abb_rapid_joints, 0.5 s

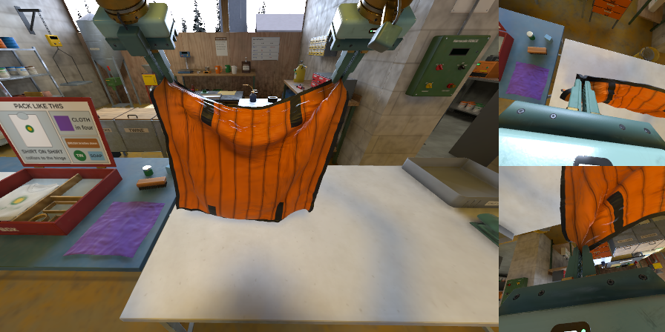R joints 145 33 -106 81 -110 100 -163, 579 -204 533, 58 -2 -82, 3 100 -1, 4. L joints 133 32 -89 79 -125 112 11, 583 188 533, 57 -1 -82, 0 -100 1, 4. Torso joints 328. Base. Head 0 35. Camera 158 0 581, 82 0 -57, 0 -100 0
T_ROB_R: MoveAbsJ [144.5,32.6,-106.2,81.2,-110.2,99.9,-163.2], vmax, fine, tool0;
T_ROB_R: g_MoveTo 4.2;
T_ROB_L: MoveAbsJ [133.5,31.8,-88.9,79.1,-125.2,111.7,11.0], vmax, fine, tool0;
T_ROB_L: g_MoveTo 4.2;
Set_torso [327.8];
Set_base [0.0,0.0,0.0];
Set_head [-0.1,34.9];

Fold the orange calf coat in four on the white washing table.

T_ROB_R: MoveAbsJ [145.2,32.9,-107.7,81.4,-111.6,101.0,-161.3], vmax, fine, tool0;
T_ROB_R: g_MoveTo 0.0;
T_ROB_L: MoveAbsJ [133.5,33.3,-89.1,79.4,-125.1,111.6,10.1], vmax, fine, tool0;
T_ROB_L: g_MoveTo 0.0;
Set_base [0.0,0.1,0.0];
Set_head [0.0,35.1];
